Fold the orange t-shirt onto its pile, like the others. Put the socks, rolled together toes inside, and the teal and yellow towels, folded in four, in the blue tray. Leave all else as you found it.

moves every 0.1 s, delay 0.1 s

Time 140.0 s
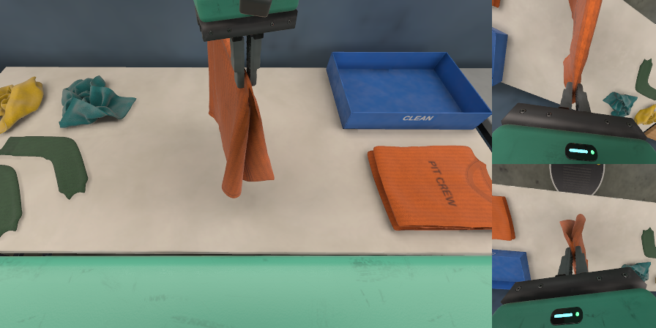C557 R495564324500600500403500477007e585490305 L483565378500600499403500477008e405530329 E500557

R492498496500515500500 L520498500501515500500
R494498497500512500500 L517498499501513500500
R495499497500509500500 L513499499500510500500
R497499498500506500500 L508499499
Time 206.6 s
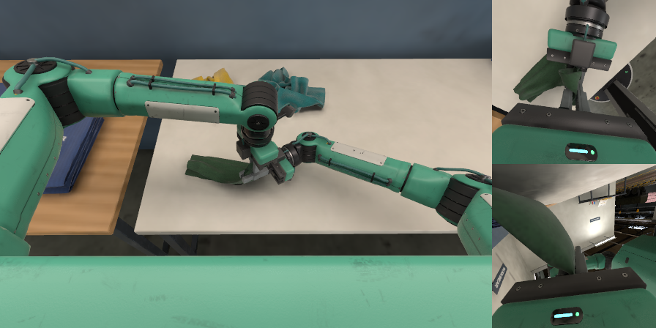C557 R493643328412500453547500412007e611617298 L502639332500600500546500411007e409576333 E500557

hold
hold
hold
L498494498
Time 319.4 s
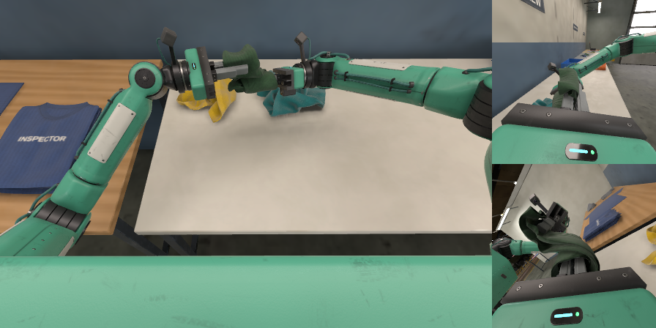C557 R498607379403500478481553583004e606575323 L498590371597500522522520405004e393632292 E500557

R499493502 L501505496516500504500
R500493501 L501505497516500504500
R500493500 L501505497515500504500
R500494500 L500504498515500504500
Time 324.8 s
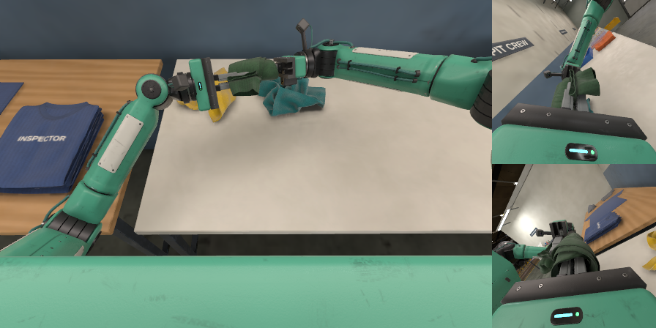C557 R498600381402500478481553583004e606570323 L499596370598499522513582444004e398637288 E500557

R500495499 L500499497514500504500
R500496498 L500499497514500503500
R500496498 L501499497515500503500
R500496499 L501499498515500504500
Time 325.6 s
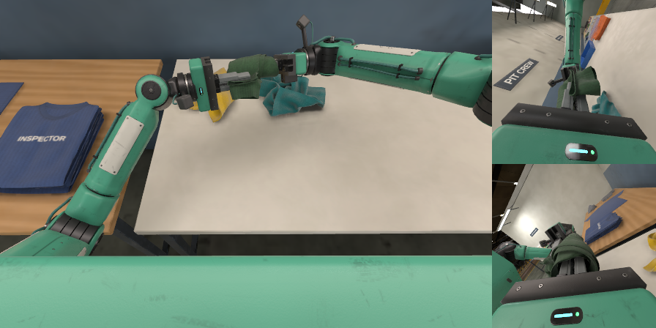C557 R497597380402500478481553583004e607569323 L499596368598500522504598483012e399639287 E500557

R500490498 L500499499515500504500
R500490498 L500499499515500504511
R500490499 L500500499515500504500
R499488500 L500499499514500503505
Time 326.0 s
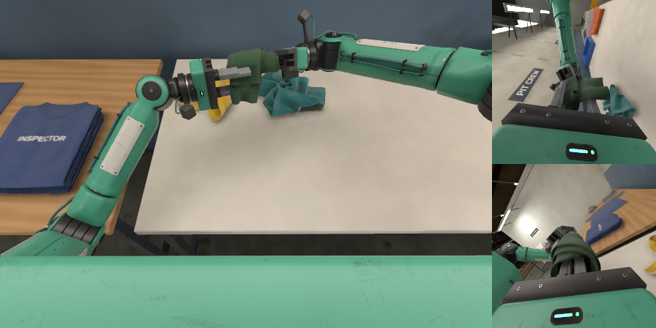C557 R497594380402500478481553583004e608567323 L499596368598500522499600504033e400639287 E500557

R498483506 L500499497509500502500
R497478512 L500499494503500501506
R495476515 L500499493
R495477515 L501499494
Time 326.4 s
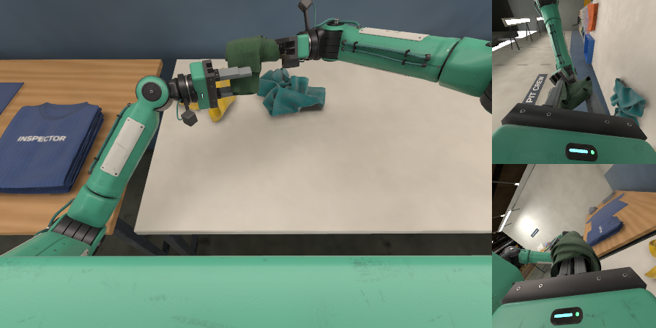C557 R497587383403500478481553583004e606564324 L500596367598500522496598518044e400639286 E500557

R497486508 L501499495
R500495502 Le499498500
hold
hold
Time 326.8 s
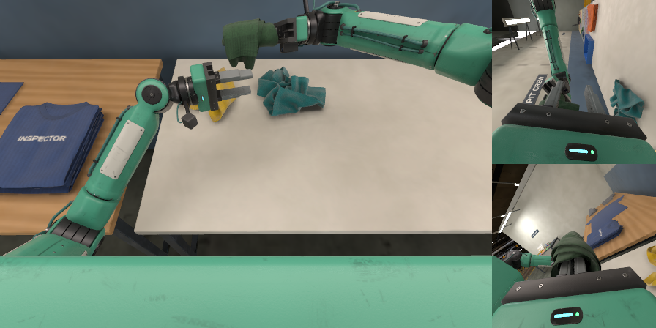C557 R496581388403500478481553583004e603561326 L500597366598500522496598518044e399640285 E500557

L500499499
hold
L500499500
hold
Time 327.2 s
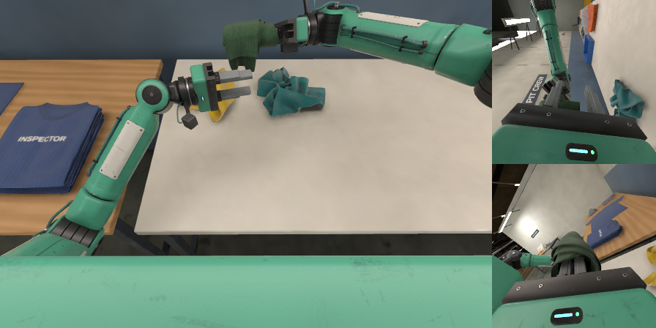C557 R496581388402500478481553583004e603561326 L500597366598500522496598518044e399639286 E500557

hold
hold
hold
hold
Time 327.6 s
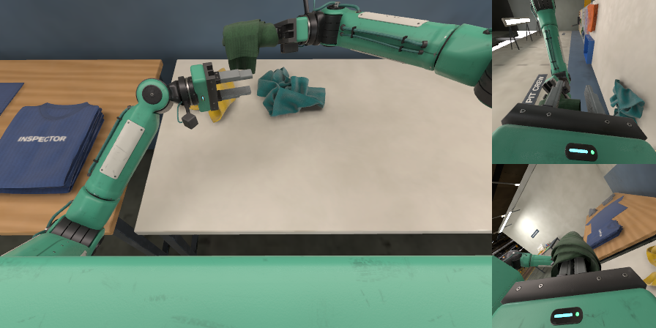C557 R496581388402500478481553583004e603561326 L500597366598500522496598518044e399639286 E500557

hold
hold
hold
hold
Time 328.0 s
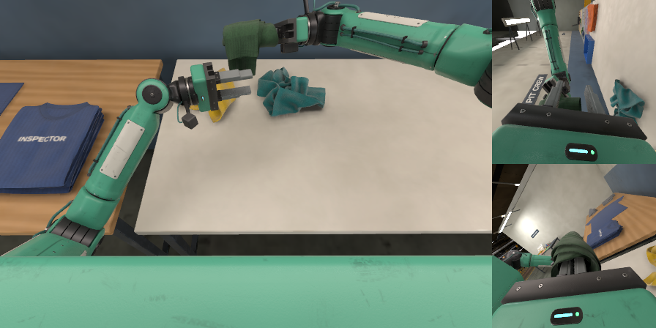C557 R496581388402500478481553583004e603561326 L500597366598500522496598518044e399639286 E500557

hold
hold
hold
hold
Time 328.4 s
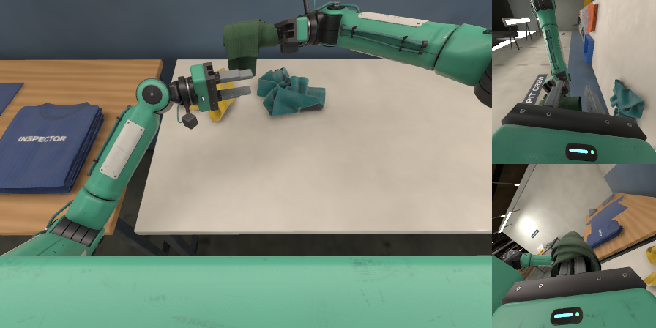C557 R496581388402500478481553583004e603561326 L500597366598500522496598518044e399639286 E500557

hold
hold
hold
hold
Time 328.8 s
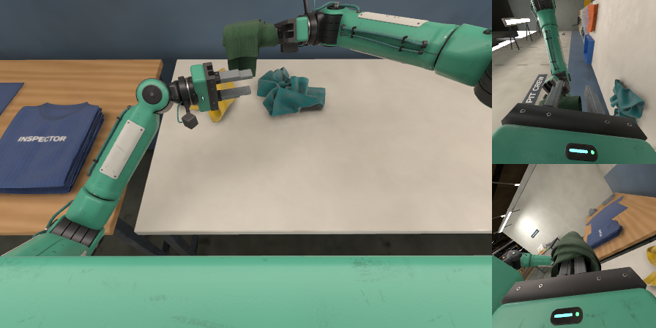C557 R496581388402500478481553583004e603561326 L500597366598500522496598518044e399639286 E500557

hold
hold
hold
hold
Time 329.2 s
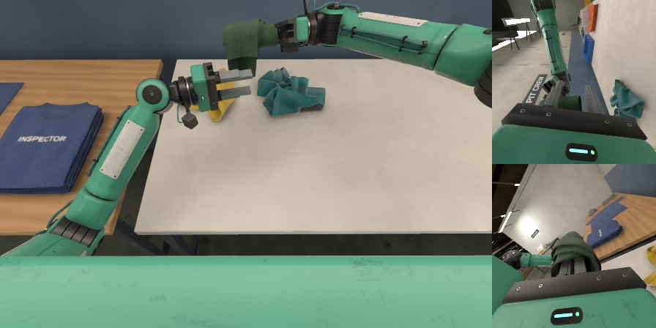C557 R496581388402500478481553583004e603561326 L500597366598500522496598518044e399639286 E500557

hold
hold
hold
hold
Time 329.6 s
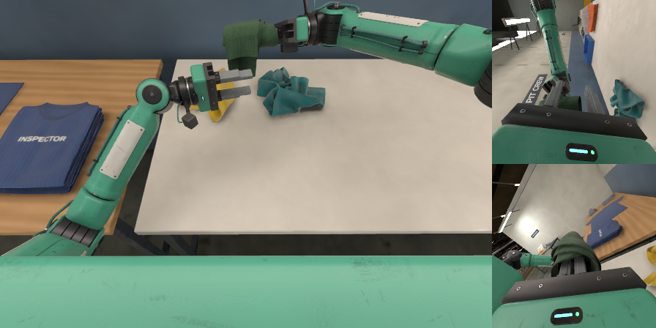C557 R496581388402500478481553583004e603561326 L500597366598500522496598518044e399639286 E500557

hold
hold
hold
hold
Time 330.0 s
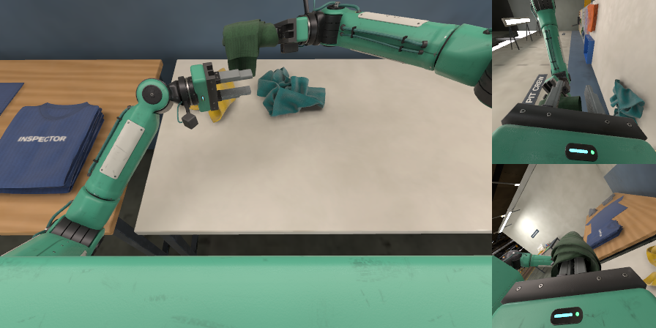C557 R496581388402500478481553583004e603561326 L500597366598500522496598518044e399639286 E500557

hold
hold
hold
hold
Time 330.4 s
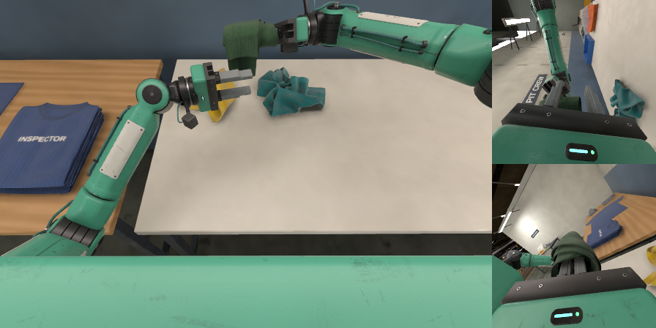C557 R496581388402500478481553583004e603561326 L500597366598500522496598518044e399639286 E500557

hold
hold
R500501499495500499500 L490496497493500498506
R500503499491500498500 L480493495485500496513
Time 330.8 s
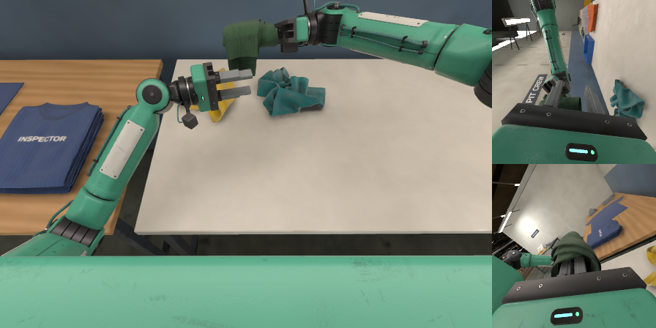C557 R496581388402500478481553583004e603561326 L500597366598500522496598518044e399639286 E500557

R499503498490500498500 L476492495482500495500
R499503498489500498500 L477491495482500495507
R499503498489500498500 L478492494482500496500
R500504499490500497500 L478492495482500496506
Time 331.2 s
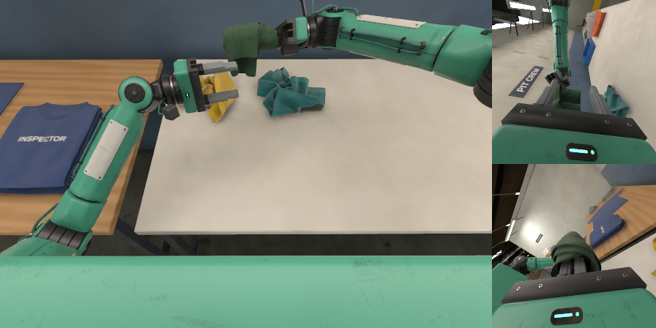C557 R496583388402500478483565574004e603561326 L491594364598500522502600493064e393638283 E500557

R500504499490500497500 L478492495483500495500
R500503498490500498500 L477492495483500495507
R500503498489500498500 L478492494482500496500
R500504498490500497500 L480492495482500497500e481489497
